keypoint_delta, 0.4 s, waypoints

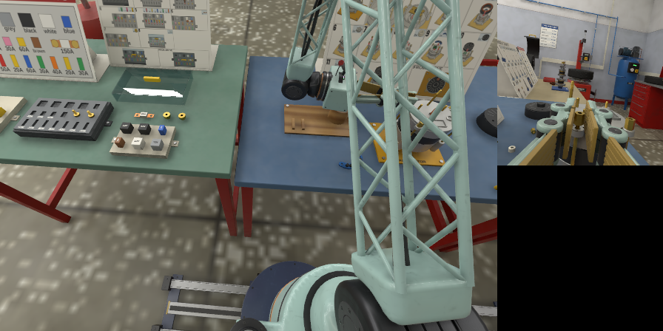R 483 472 535, 97 0 -23, -23 0 -97, 13. Base. Camera 1443, 0 85 53, 100 0 0

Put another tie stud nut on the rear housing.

R500502500496500488502500513 B500500500
